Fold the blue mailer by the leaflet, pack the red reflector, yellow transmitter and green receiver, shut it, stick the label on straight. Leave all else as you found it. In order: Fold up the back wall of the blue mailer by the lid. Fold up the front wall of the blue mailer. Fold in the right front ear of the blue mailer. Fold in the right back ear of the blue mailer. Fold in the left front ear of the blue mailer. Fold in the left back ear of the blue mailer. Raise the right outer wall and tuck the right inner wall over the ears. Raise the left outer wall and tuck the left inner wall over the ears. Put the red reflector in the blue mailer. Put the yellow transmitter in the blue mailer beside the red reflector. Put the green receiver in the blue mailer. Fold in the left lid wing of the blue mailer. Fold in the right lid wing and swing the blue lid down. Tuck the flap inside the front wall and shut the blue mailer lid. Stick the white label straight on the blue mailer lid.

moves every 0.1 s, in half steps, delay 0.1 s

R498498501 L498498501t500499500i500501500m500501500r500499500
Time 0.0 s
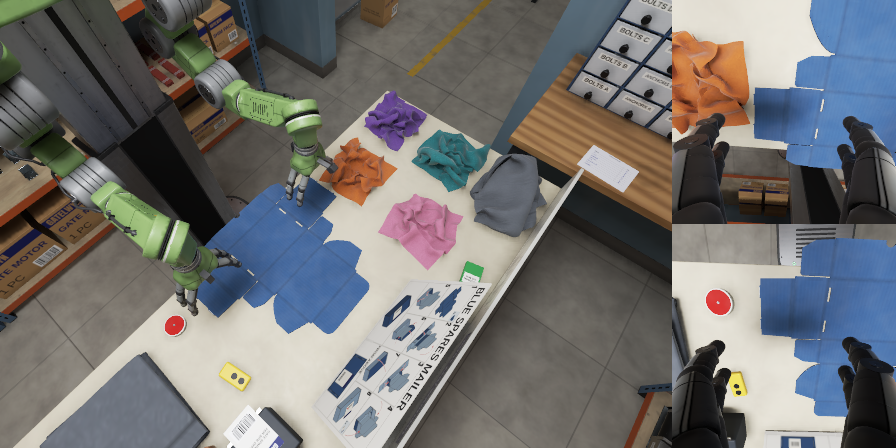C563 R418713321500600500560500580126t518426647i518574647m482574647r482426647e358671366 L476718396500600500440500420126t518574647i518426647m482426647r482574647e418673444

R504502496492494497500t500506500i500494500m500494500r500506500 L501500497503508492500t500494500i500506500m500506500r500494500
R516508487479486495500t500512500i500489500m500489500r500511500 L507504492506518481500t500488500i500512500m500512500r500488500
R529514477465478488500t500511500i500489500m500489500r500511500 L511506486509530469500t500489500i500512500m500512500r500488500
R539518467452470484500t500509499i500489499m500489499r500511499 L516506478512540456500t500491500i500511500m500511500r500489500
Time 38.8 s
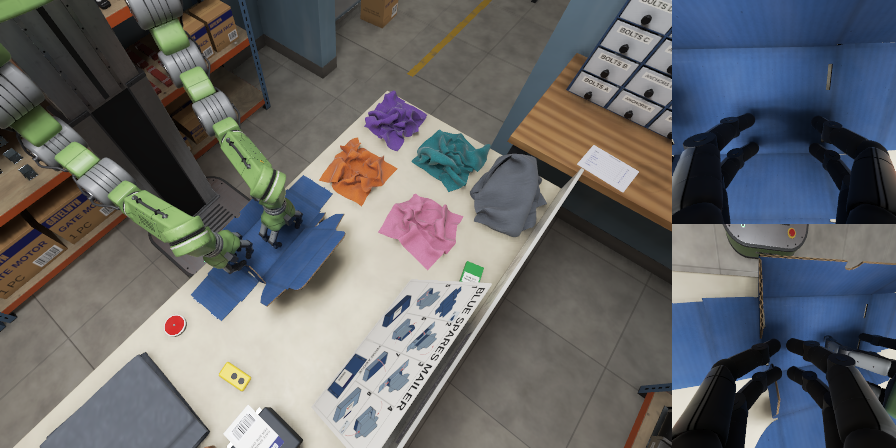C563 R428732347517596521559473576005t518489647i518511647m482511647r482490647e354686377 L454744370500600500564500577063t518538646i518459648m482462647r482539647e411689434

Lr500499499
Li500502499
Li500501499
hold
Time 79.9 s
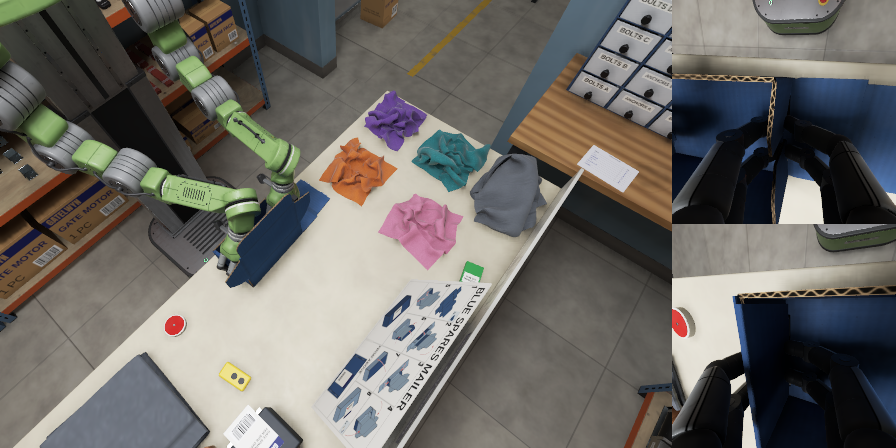C563 R423745341475591467556541572005t519487645i518507641m482507641r482487645e365688386 L453746381487598484560521577000t518505645i518492646m482494643r482507643e409689448

R498504501495500503500
hold
Rt500520489i499483492m499483492r499530481
Rt501518490i499485493m499485493r499529482
R496508502497500504500t501517491i499487495m499487495r499527484
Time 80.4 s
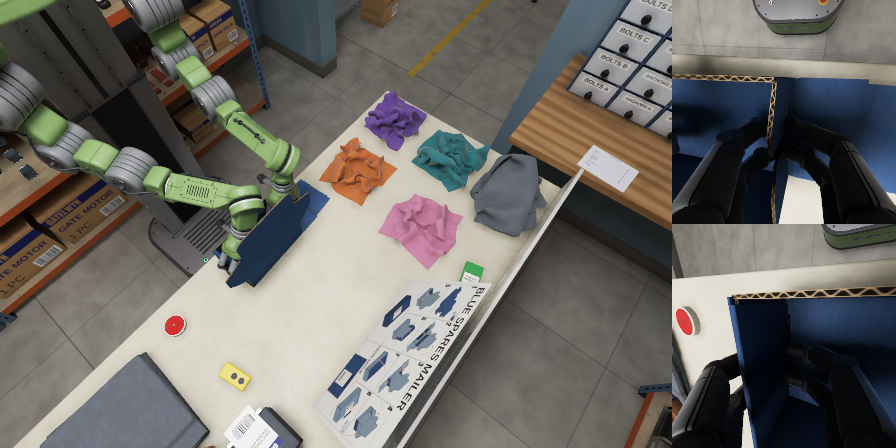C563 R423746341473590465555544571005t518486644i518507641m482507641r482486645e366689386 L453746381487598484560521577000t518505645i518493646m482494643r482507643e409689448

R496514500494500505500t500516492i499488496m499488496r499526485
R496518502492500506500t500515492i499490497m499490497r499525486
R496522500494500505500i499491497m499491497r499525485
R496526500494500505500i499492498m499492498r499525485
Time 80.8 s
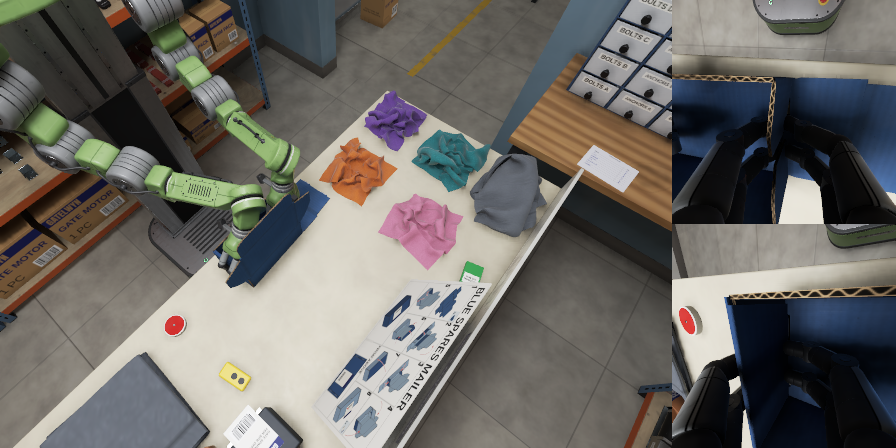C563 R423746341472588462554547570006t519485645i518507640m482507641r482486645e367689387 L453746381487598484560521577000t518505645i518492646m482494643r482507643e409689448

R496528500493500508500t500515493i500487495m500487494r500523488
R496528500t500515494i500488496m500487495
Rt500515494m500488495
Li500535477r500472483
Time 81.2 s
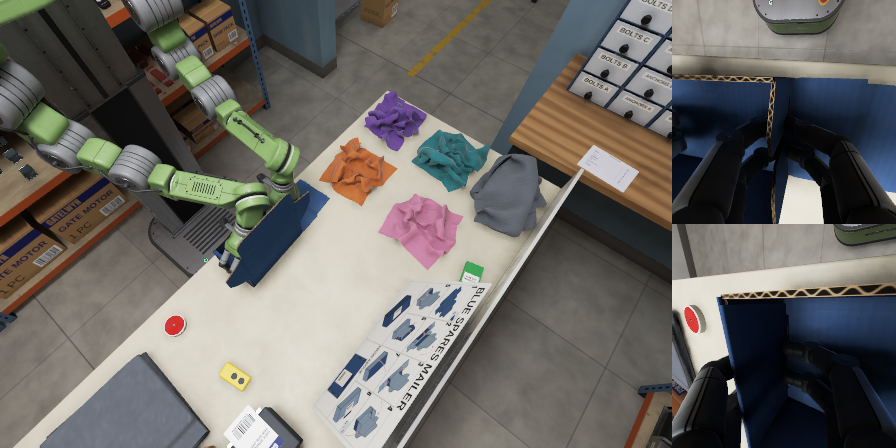C563 R424747341470586459553551568007t519483644i518506639m482506640r482484645e369689387 L453746381487598484560521577000t518505645i518492646m482494643r482507643e409689448

hold
Rt500514494i500492498m500491497r500522490
R493526499t500512496i500495500m500494499r500518492
R493526499497500504500t500510496i500497500m500496500r500516493
R493528499t500509497i500499501m500498501r500514494
Rt500508497i500500502m500499502r500514495
Rt500508498i500501503m500501502r500513495
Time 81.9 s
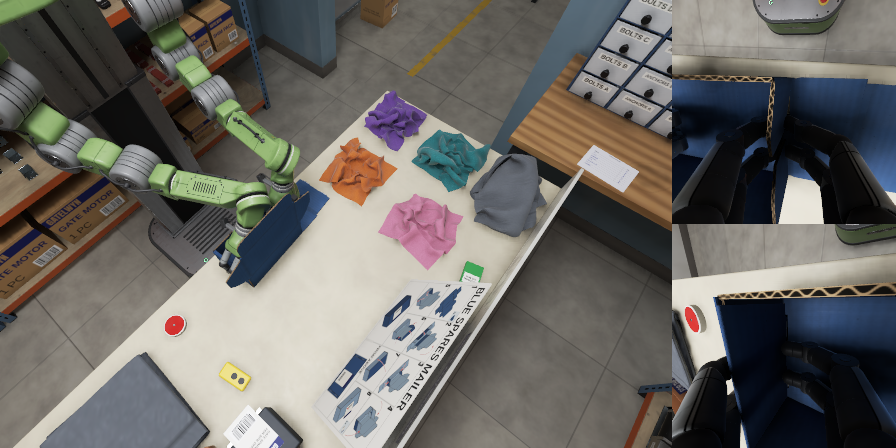C563 R424747341470586459553551568007t519482645i518505639m482505640r482483645e369689387 L453746382487598483560521577000t518505645i518493646m482494643r482507643e409689448

Ri500502503r500512496
R491528500498502505500
Rt500507498m500502502
Ri500503502r500511496
R491526500499500503500t500507498i500504503m500503502r500510497e501506502 Le500512500
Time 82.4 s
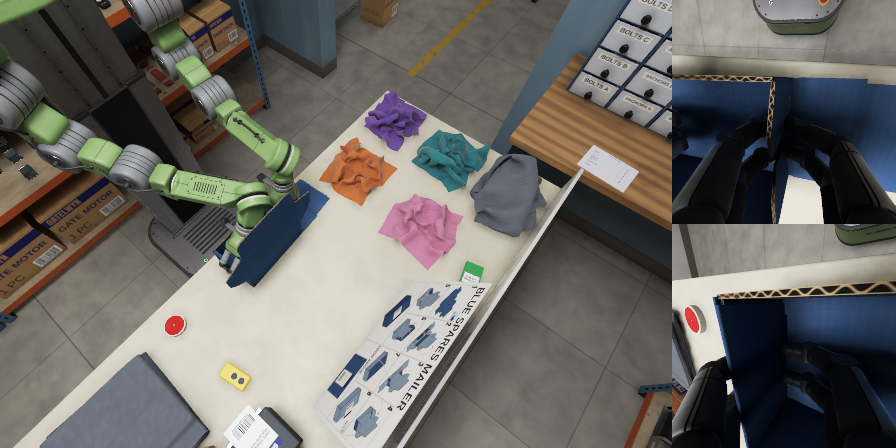C563 R424747341469586459553552568008t519481645i518505640m482506640r482483645e369689387 L453746382487598484560521577000t518505645i518493646m482494643r482507643e409689448

R492518497504500500500t500505499i500506504m500505503r500508498
R492510497511500495500t500504499i500507504m500506503r500507498
R492502497519500488500i500507503m500507503r500505498
R492496497525500483500t500501500r500504499 Lt501478487i500535476m500531478r500472484
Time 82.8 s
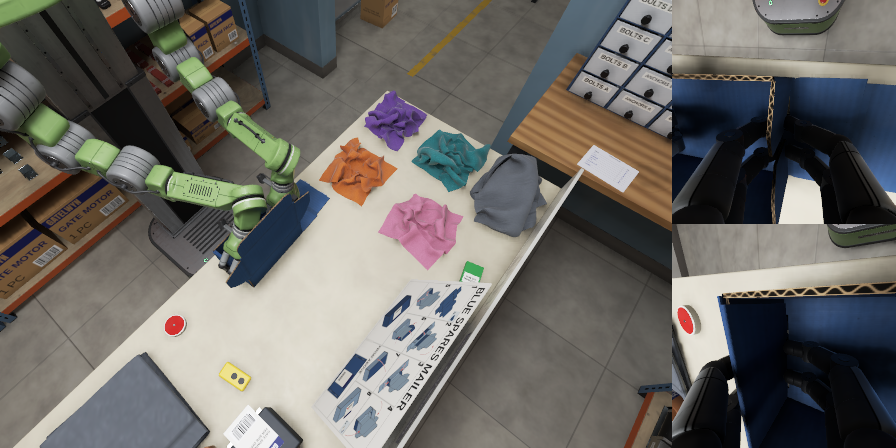C563 R423747341473589464554545571008t519483645i518507642m482508641r482484645e367688387 L453746381487598484560521577000t518505645i518493646m482494643r482507643e409691448

R494492496529500478500t500499500m500504502r500502499
R494492496530500476500t500502500i500501501m500501501r500505499
R494494496530500476500i500499501m500499501
R495496498529500477500r500504500
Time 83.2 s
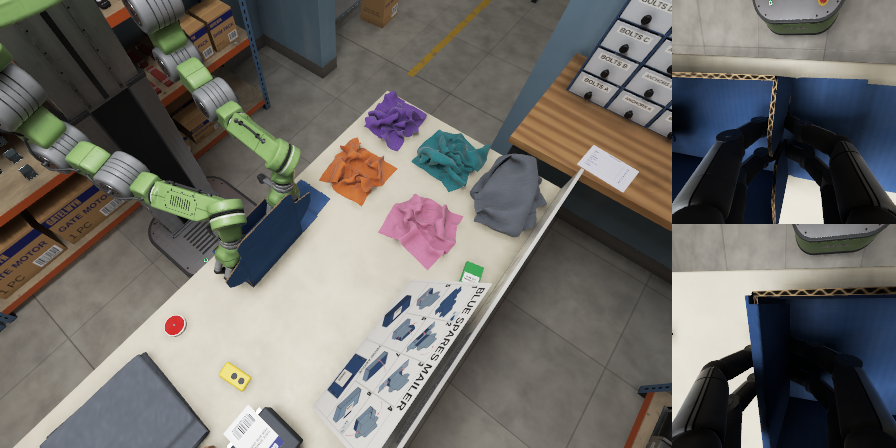C563 R423746341488598485560519578012t519485645i518513644m482512644r482486644e361688383 L453746381487598484560521577000t518505645i518493646m482494643r482507643e409691448

R497496499520500486500t500502500i500498500m500498500
Rr500504499
Rt500502500i500497499m500497499
Rr500504499 L499498503
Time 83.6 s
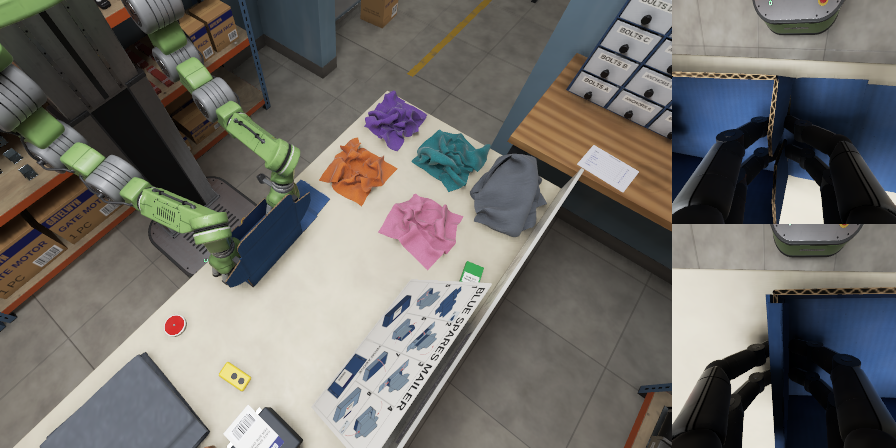C563 R423745340497600496561505579010t519487645i518513645m482512644r482487645e357688380 L453746381487598484560521577000t518505645i518493646m482494643r482507643e409690448

hold
Rt500502500i500497500m500497500r500505499 L498500501
hold
hold
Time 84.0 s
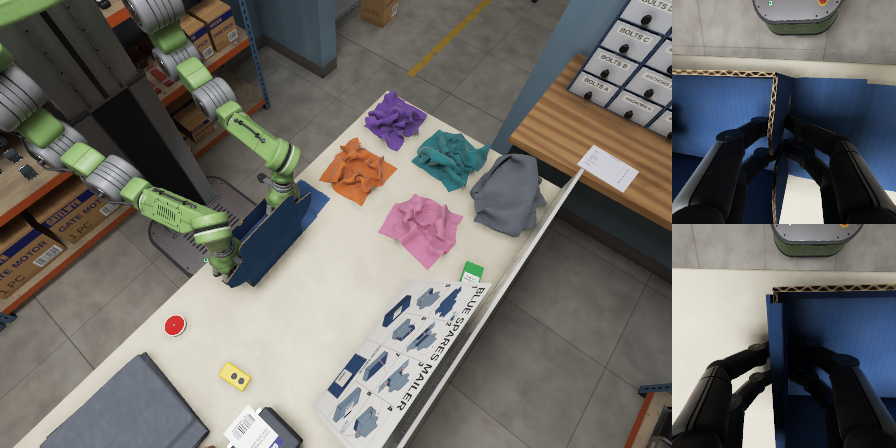C563 R423745340497600496561505579008t519488645i518511645m482511645r482488645e357688380 L453745381487598484560521577000t519505645i518493646m482494643r482507643e409690448

Ri500498499
Lt500479488m500530478r500473485
R496498502510500493500 L498502501t500484492i500528483m500524485r500481491
R495498498521500483500 L499506498t500488495i500522488m500519489r500486495
R494500496527502478500 Lt500491496i500518490m500515492r500491497
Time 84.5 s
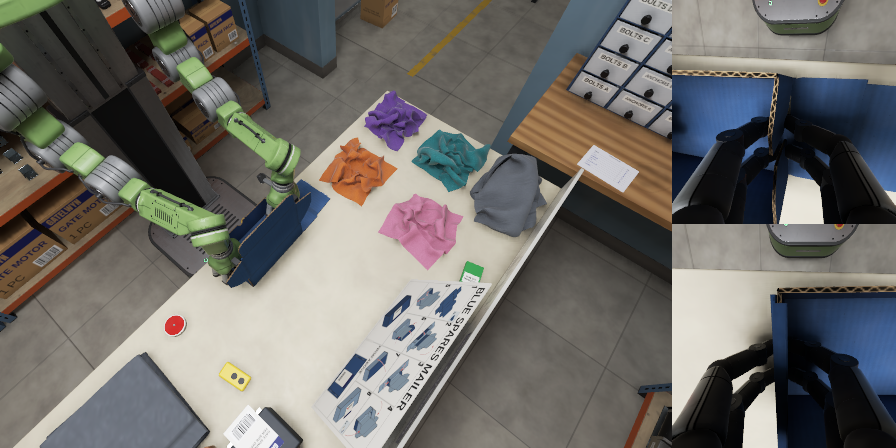C563 R422745341501600501561499579007t519488645i518511645m482510645r482488645e356688380 L453745381487598484560521577000t518506645i518493646m482494643r482507644e409690448

R494500496530500476500 L497506499500498500500t500493497i500515492m500511494r500494498
R496500496531500478500 Lt500494498i500513494m500509496r500496499
R496500496528500479500 Lt501495498i500512495m500507497r500497500
R497498499519500484500m500497498r500503499 Li500511495m500506497r500498500
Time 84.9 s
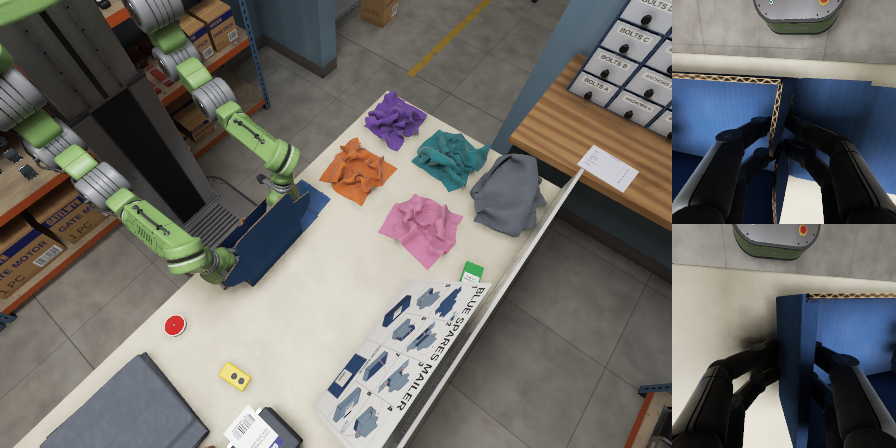C563 R422745340517596523559471576008t519488645i518512645m482511646r482488645e352689376 L453746381488598484560521578000t518506646i518492646m482494644r482509644e409691448

R498498501i500496499m500496498 L499504503t501496499i500510496m500505498
Lm500504498
Ri500496498 Li500509496
L499500503m500503498
Lm500504498
L498500501t500497498
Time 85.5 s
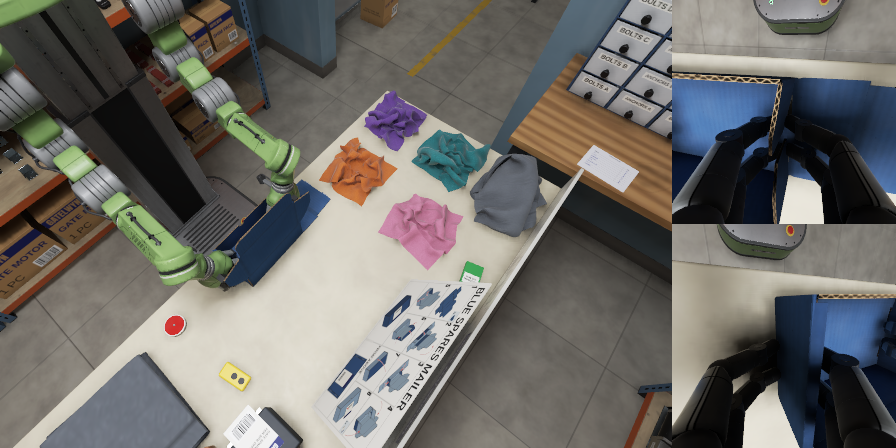C563 R422745340522593528557464574008t519488645i518512645m482512645r482488645e350689374 L453746381487598484560521578000t518507646i518492647m482493644r482509645e409690448

hold
hold
L499498503
hold
Rm500495498
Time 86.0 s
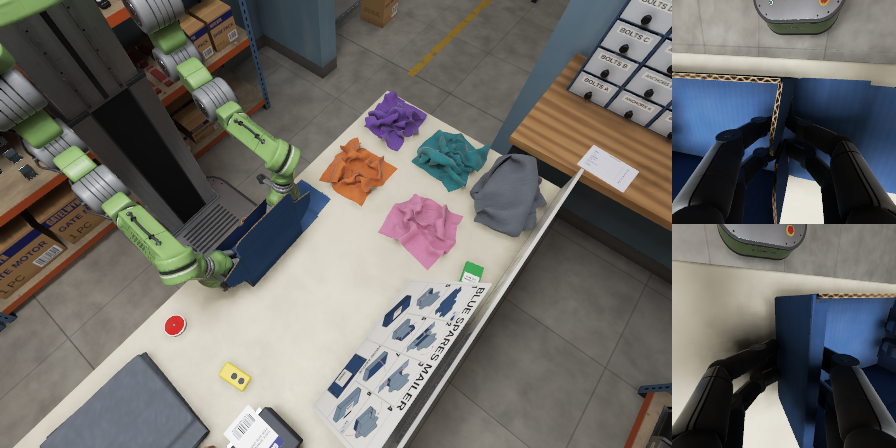C563 R422745340522593528557464574008t519488645i518512645m482512645r482488645e350689374 L453746381487598484560521578000t518507646i518492646m482493644r482509645e409690448

hold
L498500501t500498500i500505498m500502499r500498500
Rr500502500 L498502501t500499500i500501500m500501500r500499500
L498504501t500501500i500499500m500499500r500501500
Lt500502500i500498500m500498500r500502500
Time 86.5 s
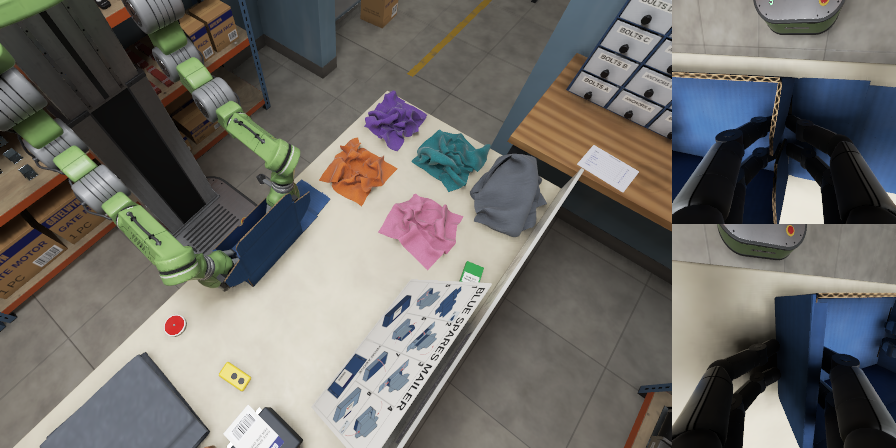C563 R422745340522593528557464574008t519488645i518512645m482512645r482488645e350689374 L453746381487598484560521578000t518508646i518491647m482492644r482510645e409690448

Rr500503499 Lt500503500i500498500m500498500r500503500
Lt500504500i500498499m500497500r500503500
Lt500508501i500495500m500495501r500505501
Lt500510501i500495500r500507501
L499502503t500510502m500496502r500508502
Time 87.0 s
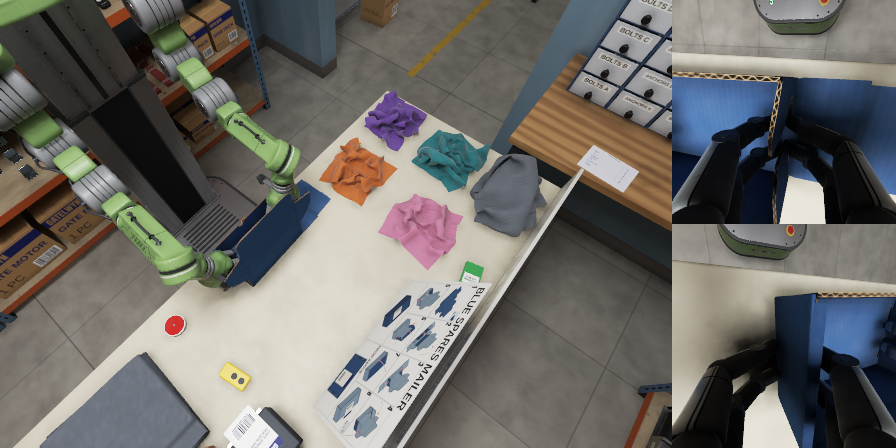C563 R422745340522593528557464574008t519488645i518512645m482512645r482488645e350689374 L453746381487598484560521578005t518509645i518488646m482489644r482512645e409690448

Lt500509502r500508502
Lm500498501r500507502
Lt501508503r500507502
Rr500502500 L500502504r500507502
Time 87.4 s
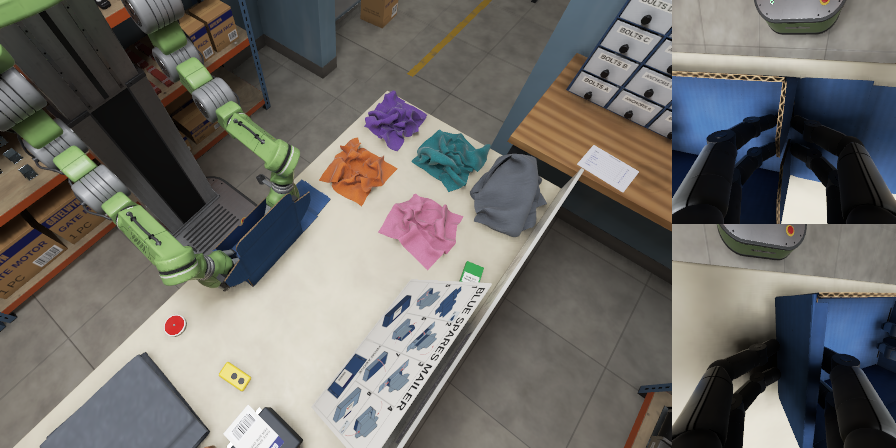C563 R422745340522593528557464574008t519488645i518513645m482512645r482488645e350689374 L453746381487598483560521577014t518514645i518484647m482485646r482516646e409690448

L500500504t500505502i500501500r500503501
L501492506t500499500i500506498m500505498r500496499
Rm500495497 L501480506502500499500t500496499i500508497m500507498r500492498
L499460503501500497500
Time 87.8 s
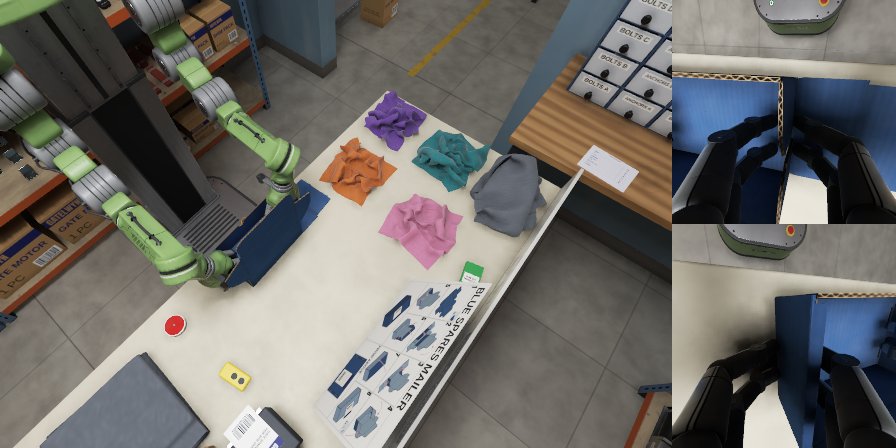C563 R422745340522593528557464574008t519488645i518512645m482512645r482488645e350689374 L453744381487598484560521578013t519516646i518487646m482487645r482517646e409690448

L496440502i500502499m500503499
L495430503498500501500i500498501m500499500r500499500
Ri500497499m500496498r500503499 L492432502496500504500t500501500i500497501m500497501r500501501
L492446502494500505500i500496501m500496501r500502501
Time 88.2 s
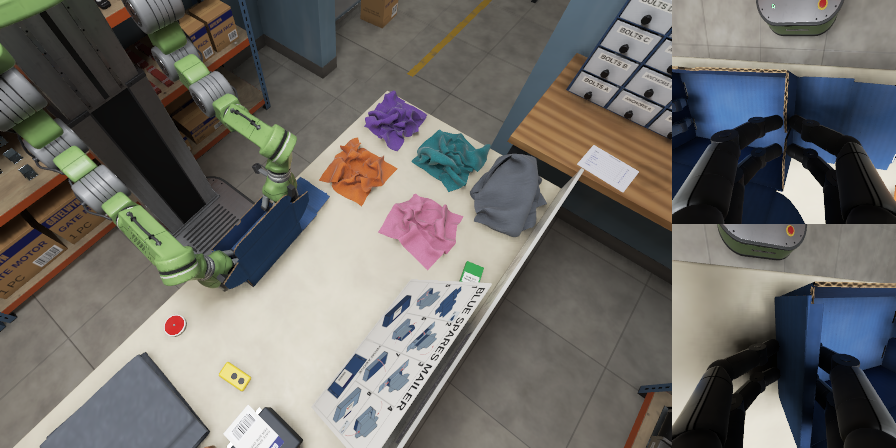C563 R422745340522593528557464574008t519488645i518512645m482511645r482488646e350689374 L453732381488598483560521577006t519513645i518490645m482490644r482511645e409685448

L496474502t500503501i500494502m500494502r500505502
Rm500495498 Lt500503501
Lr500503501
L498498501
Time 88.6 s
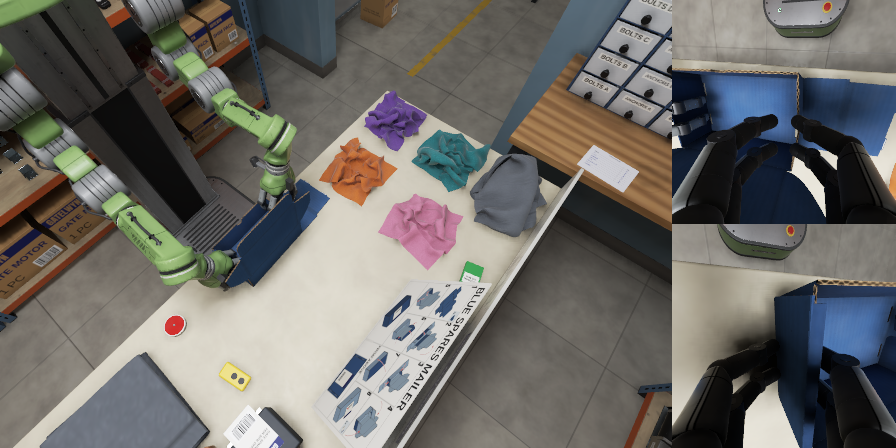C563 R422745340522593528557464574008t519488645i518512645m482512645r482488645e350689374 L452727381486597481559524577015t519515646i518485646m482485646r482516647e409682449

Rr500502499
L494496501497502504500t500496500i500505500m500504500r500495500
L484492499488506511500
L469488496479508520500t500496500i500505500m500505500r500495500
L453484492471510528500t500496500i500505500m500505500r500495500
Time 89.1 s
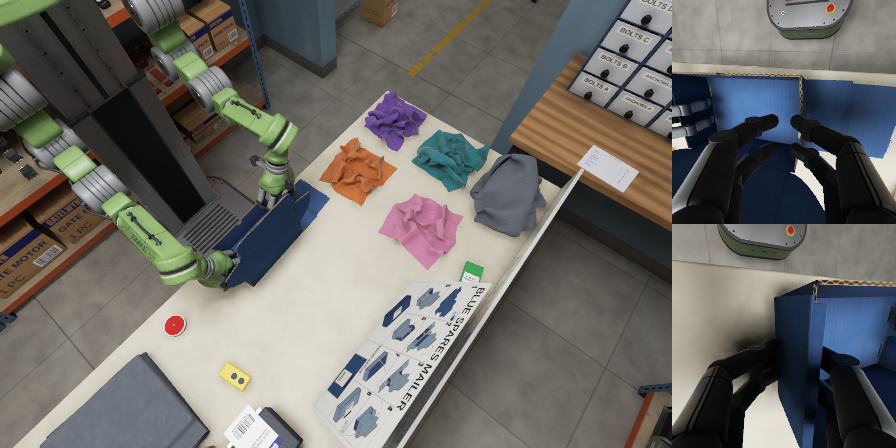C563 R422745340522593528557464574008t519488645i518512645m482512645r482488645e350689374 L451726381482596477560529575010t519513646i518487647m482487646r482513647e409682450

L445482489465514533500t500496500i500505500m500505500r500495500
L439480486462516535500t500496500i500505500m500505500r500495500
L435482477463514534500t500496500i500505500m500505500r500495500
L424490460471510528500t500496500m500504500
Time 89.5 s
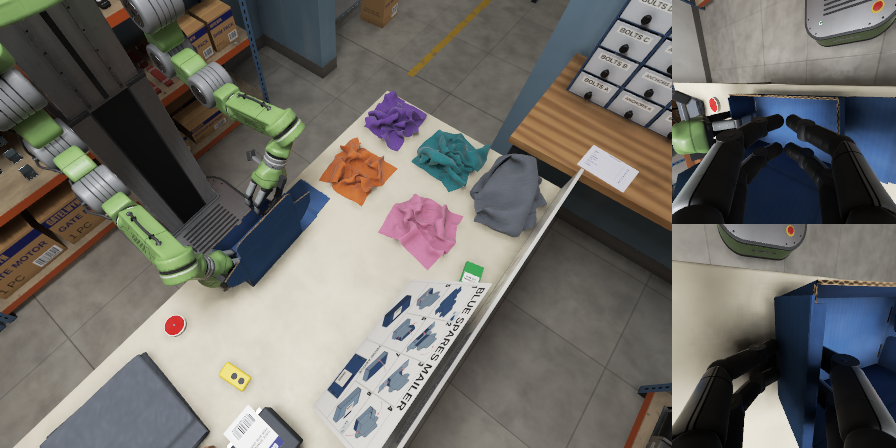C563 R422745340522593528557464574008t519488645i518512645m482512645r482488645e350689374 L439722378459581458556559558000t519509646i518493647m482492647r482508647e408683455

L414500445480508519500t500496498i500508497m500507497r500492497
L413506434t500490495i500517492m500516492r500483492
L418512431t500496498i500508497m500507497r500493497
L435516438i500506497
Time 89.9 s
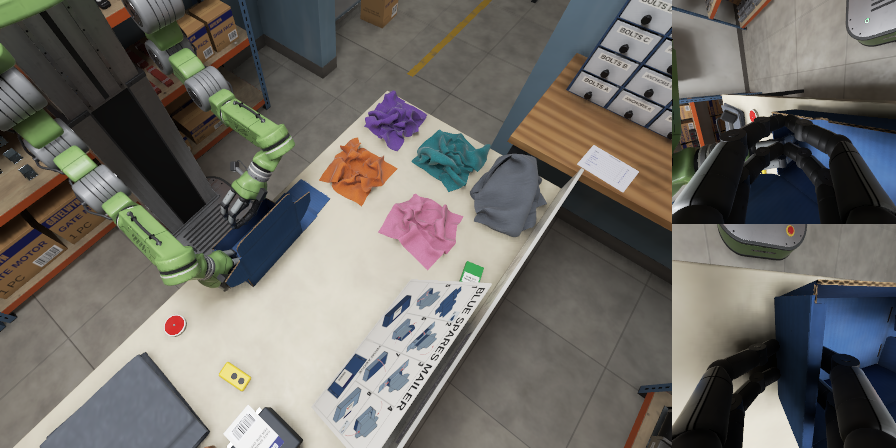C563 R422745340522593528557464574008t519488645i518512645m482512645r482488645e350689374 L421721366445567450550574545000t519507646i518495647m482494647r482506647e403687454

L454520449t500497499m500506498
L469518462m500506497r500494497
L480514474
L490506489m500505497
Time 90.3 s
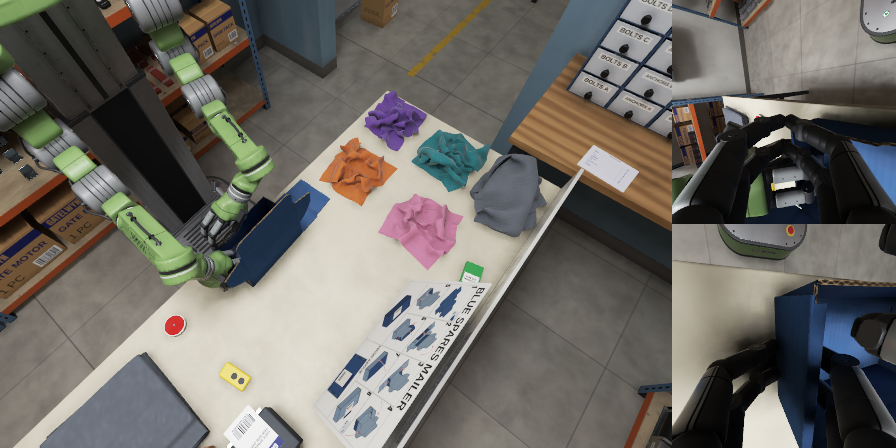C563 R422745340522593528557464574008t519488645i518512645m482512645r482488645e350689374 L410725354445567450550574545000t519507647i518495647m482494647r482506647e401689449

Li500505497r500494497
Lt500497498r500495497
Li500505498m500505498
hold
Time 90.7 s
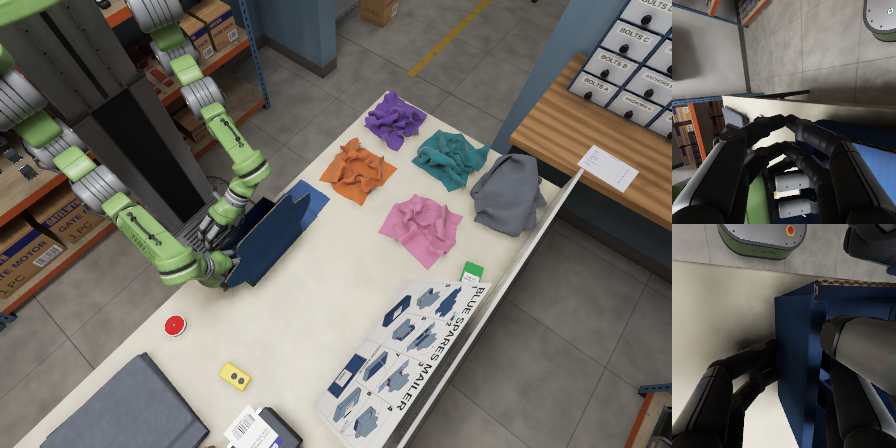C563 R422745340522593528557464574008t519488645i518512645m482512645r482488645e350689374 L409726352445567450550574545000t519507646i518494646m482493646r482506646e401689448

Lr500495498
L501498502
hold
Lt500498499
Rr500502500 Lr500495498
Lm500504498
hold
L498506501i500504498
L498512501r500496498
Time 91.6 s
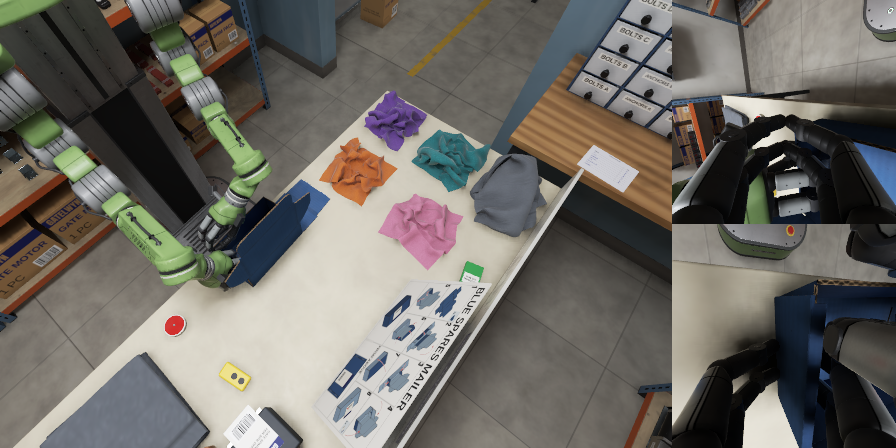C563 R422745340522593528557464574008t519488645i518512645m482512645r482488646e350689374 L409726352445567450550574545000t519508646i518495647m482493646r482506646e401689448

L499514503
L497514504
L495514503
Rr500503499 L493516504
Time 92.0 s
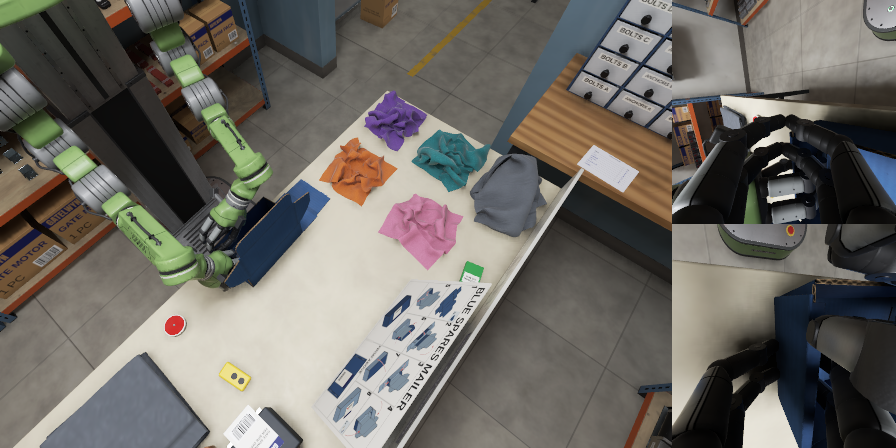C563 R422745340522593528557464574008t519488645i518512645m482511645r482488646e350689374 L409729352445567450550574545000t519508646i518495647m482492646r482504645e401690448

L493518504
L493518504m500507497r500502501
L493518504t500490495i500515492m500518491r500492496
Rt500502499 Lt500481489i500528482m500532481r500480488
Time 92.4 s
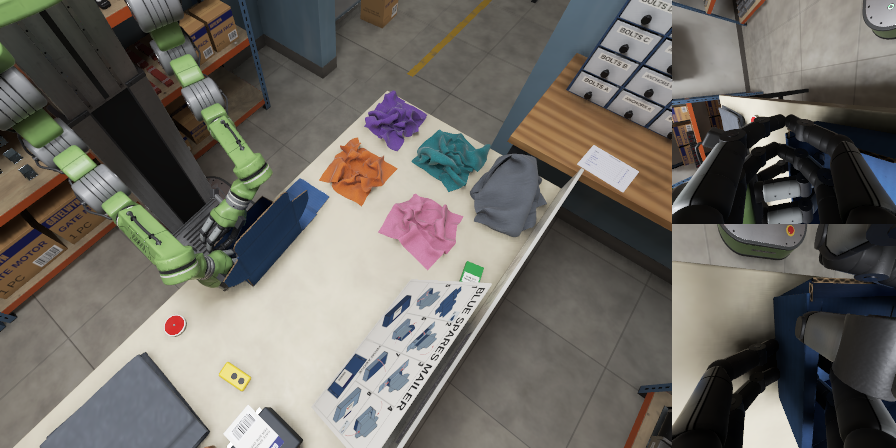C563 R422745340522593528557464574008t519488645i518512645m482511645r482488645e350689374 L409730353446567449550574545000t519507646i518495647m482489647r482499642e401691449

Lt500475484i500536474m500540472r500473481
Rr500502500 Lt500476485m500540473
Lr500473482
L494498501t500482490i500529481m500534480r500480488
L499478503t500495497i500511493m500516492r500497499
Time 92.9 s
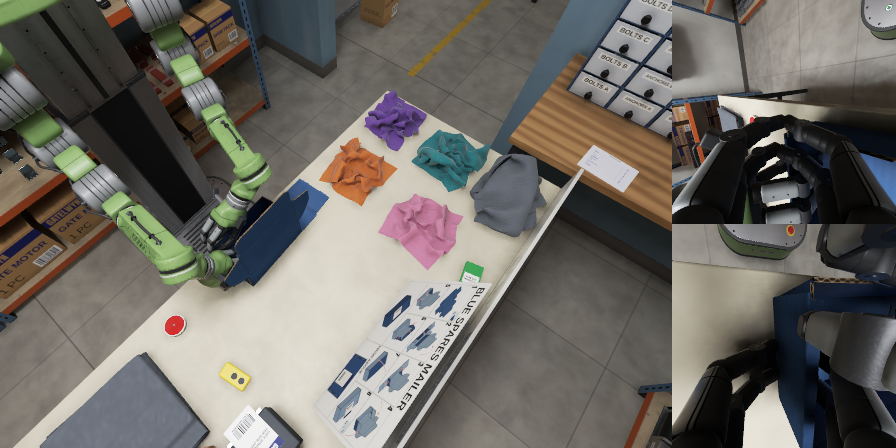C563 R422745340522593528557464574008t519488645i518512645m482511645r482488646e350689374 L409730353446568450550574545000t519505645i518496646m482490647r482498641e401691449

Rr500503499 L519460515t500507501i500494500m500499499r500513504
L543454532t500508502i500491501m500496500r500515505
R499498503 L569468539506496495500r500512504
L588490536514488488500i500494501
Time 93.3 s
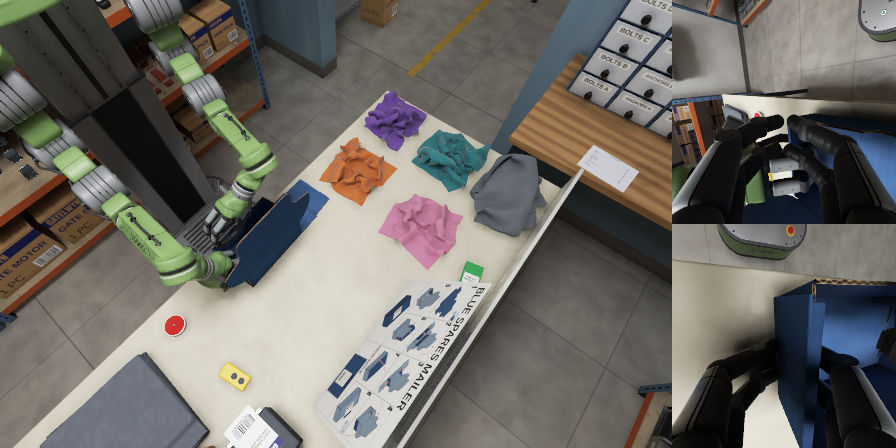C563 R422745340522593528557464574008t519488645i518512645m482511645r482488646e350689374 L415723357446568450550573546006t519512646i518490646m482489646r482510646e402688450

L591510521523482479500m500498500
L582526503529480472500
L560548499527482473500
L538568503521488480500
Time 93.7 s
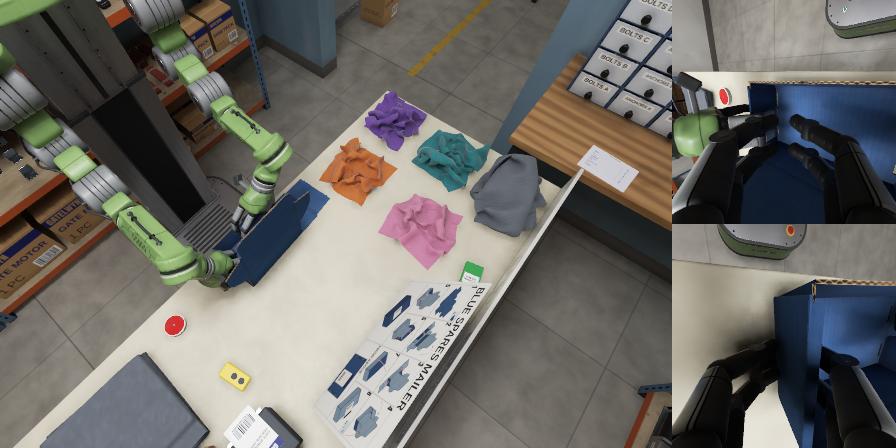C563 R422745340522593528557464574008t519488645i518512645m482511645r482488646e350689374 L435727361464583457553556564011t519513647i518486647m482486647r482513647e408684447

L521574507515494486500
L508570507509498491500
L501556506
L499538503501500497500
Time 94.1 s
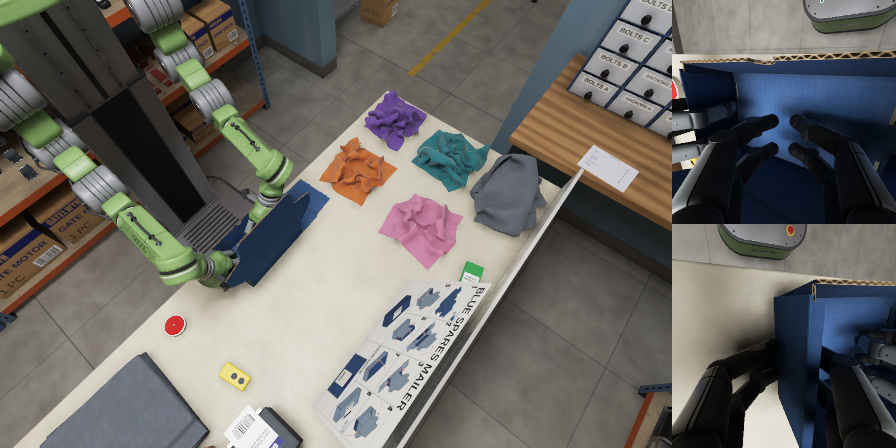C563 R422745340522593528557464574008t519488645i518512645m482511645r482488646e350689374 L439743362472589465555545571011t519513647i518486647m482486647r482513647e408688444

L499520503
Lt499503501
hold
Lt499506502r500504501
Ri500498499m500497499
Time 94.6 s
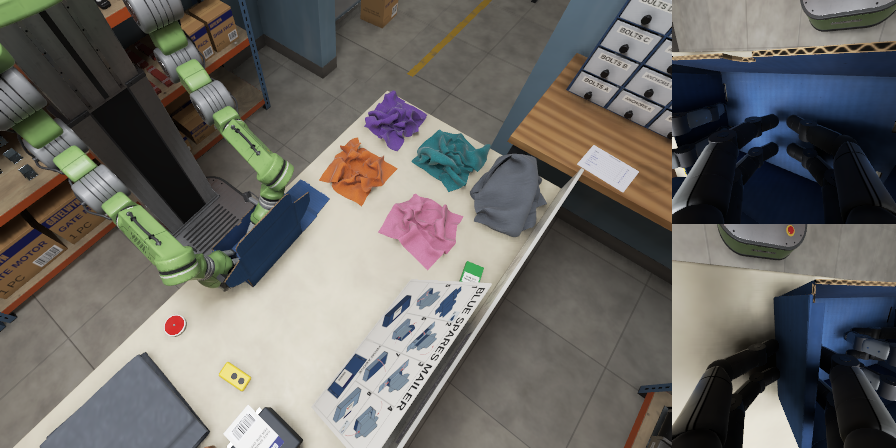C563 R422745340522593528557464574008t519488645i518512645m482511645r482487646e350689374 L440745362473590465555544571008t518510645i518486647m482486647r482511646e408690445

R499498503t500501500i500499500m500499500r500501500 Lt500507502r500505501
R497496504t500499500i500501500m500501500r500499500 Lt500508503
R497494504i500501500m500501500 Lt500509503r500505502
R500494504t500498500i500502500m500502500r500498500 Lr500505502
R500488504500502500500t500498500i500502500m500502500r500498500 Lt499510503r500506502
R503482505t500497500i500502500m500502500r500498500 Lt499510504r500506502
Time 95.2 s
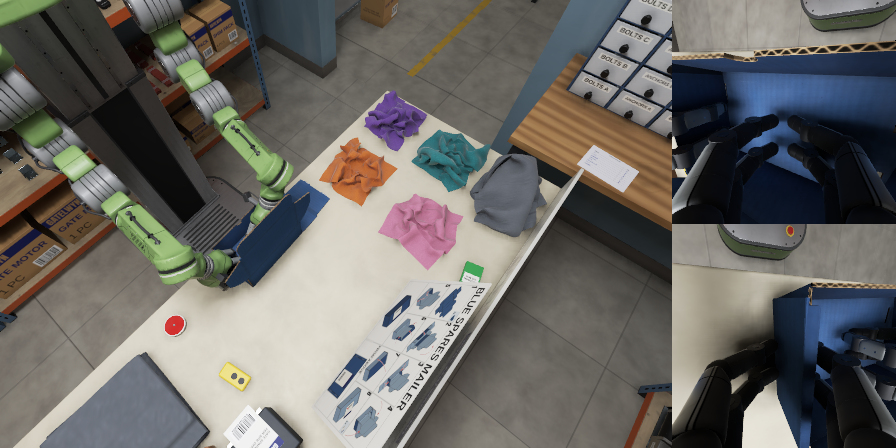C563 R422744341522593528557464574012t519486646i518514646m482514645r482485646e350689374 L440745362473590465555544571009t519511645i518486647m482486647r482512646e408690444

R502474504504500498500i500502499m500501499r500498499 Lt499510504
R500466500510500493500 Lt499510504
R496462497518500487500r500501499 Lt500511504r500505502
R496462496524500481500t500501499m500499499
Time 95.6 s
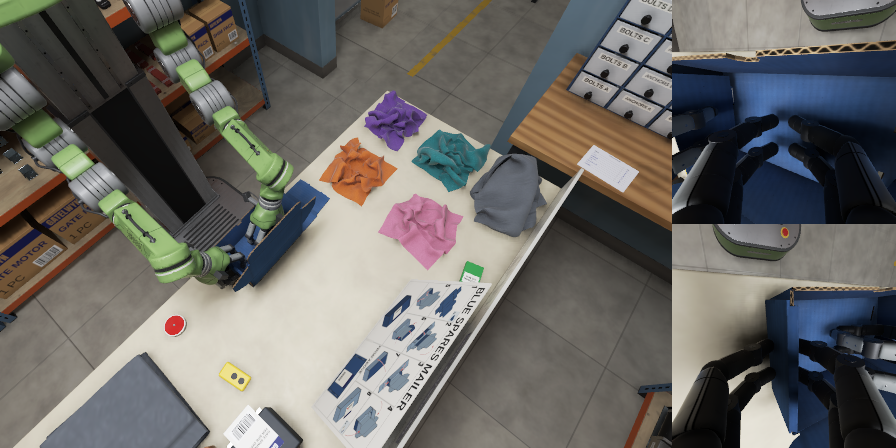C563 R422739341525592531557460572020t519482646i518517645m482517645r482482646e350687374 L439745362473590465555544571010t518512646i518486647m482486647r482513646e408690444

R495468494529500477500m500498499
R495474494532500475500t500502499i500498500r500502500 Lt500512504r500505502
R495482494532498475500t500498501i500503502m500502501r500499501
R496490496529500478500t500501500i500499500m500499500r500504499 Lr500505502
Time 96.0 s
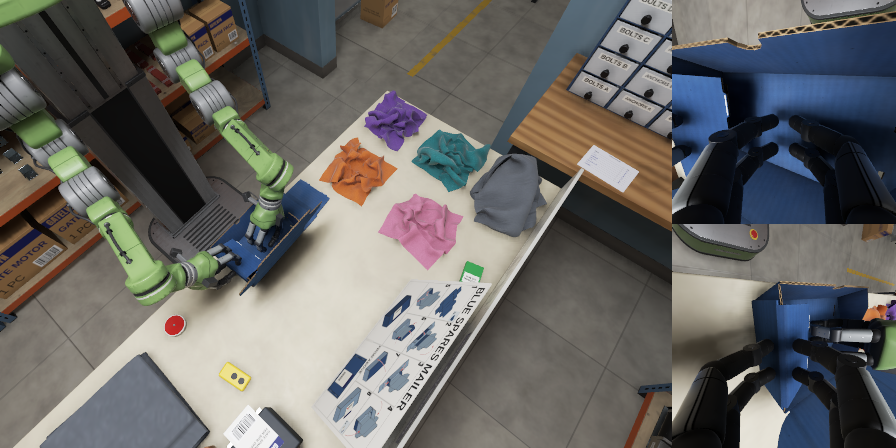C563 R421732340539578549548438561019t519482645i518517645m482516645r482482646e347684369 L439745362473590465555544571010t518512646i518486647m482486647r482514646e408690444

R496494497520500486500t500504499i500495499m500495499r500507498 Lt500512504
hold
Ri500496499m500497499 Lt500513504
Rt500499500i500501500m500501500r500502499
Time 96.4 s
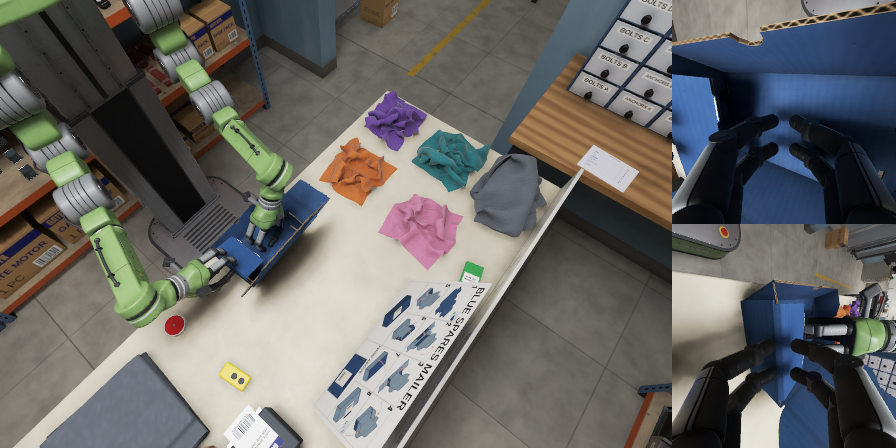C563 R421730339547565560540424551014t519484645i518514645m482513644r482484646e346684364 L439745362473590465555544571011t518513646i518486647m482486647r482514647e408689444

R502500504t500498501i500503501m500503501r500501500
Rt500497501i500504501m500504501r500499500 L501500502500500500500r500504502
Rm500503501
Lr500501501
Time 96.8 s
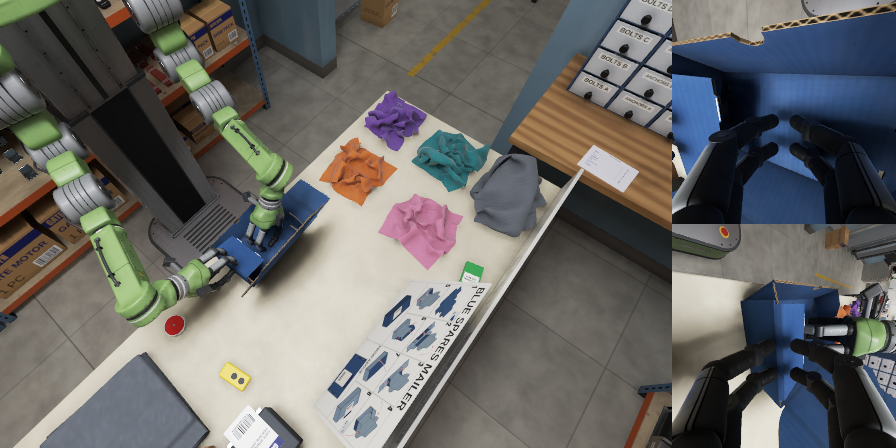C563 R421730339547566559541424552016t519483645i518515645m482515645r482484645e346684365 L440744362473590465555544571013t519515647i518486647m482486647r482516648e408689444

Rt500501500i500500501m500500501r500501500 Lt499509502r500498499
Ri500499500 Lt499508502r500497499
Ri500499500 L499498503r500497498
Rm500499500 Lt500506502
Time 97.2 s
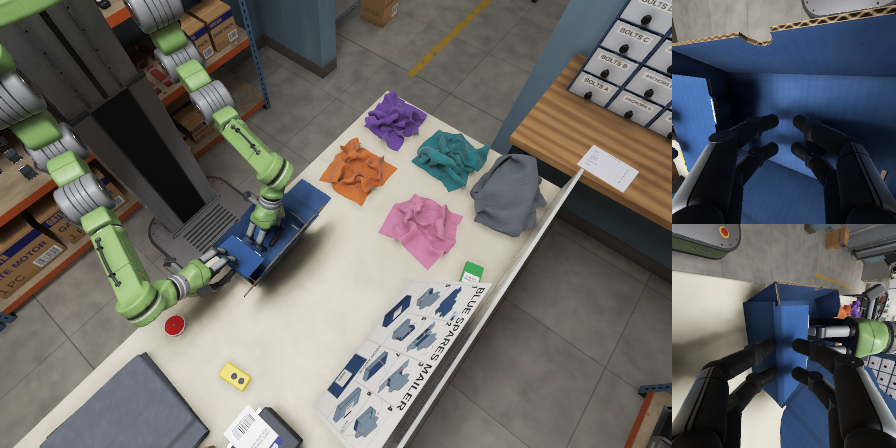C563 R421730340547566559541425552018t519483646i518517646m482516646r482484645e346684365 L440744361473590465555544571015t518517648i518486647m482486647r482516648e409689444

Lt500504501
Rm500499500r500501500 Lt500502500
L499498503t500501500
Ri500499500 Lt501500500
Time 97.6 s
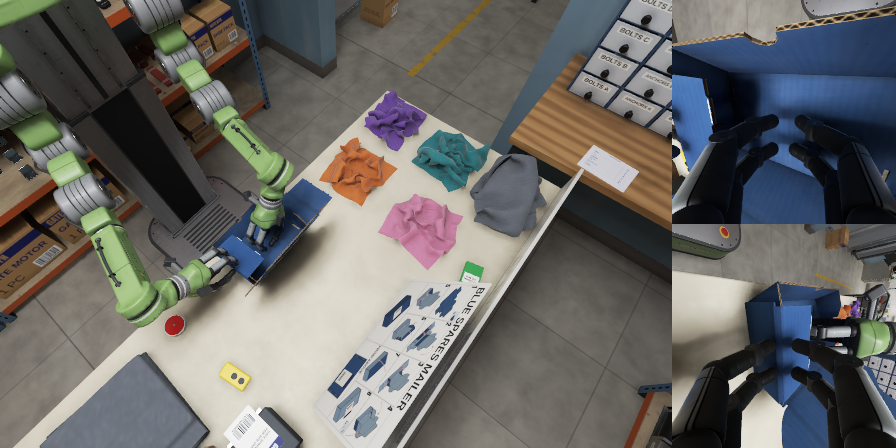C563 R421730339546566559541425552017t519483646i518516646m482515646r482484646e346684365 L440744362473590465555544571017t518519648i518486647m482486647r482514646e409689444

Lt500498500
Lt500497499
Rt500501500 Lt500497499i500499500m500499500r500501500
R498502501503500496500t500497501i500504501m500505501r500495501 Lt500503499i500493500m500493500r500507500
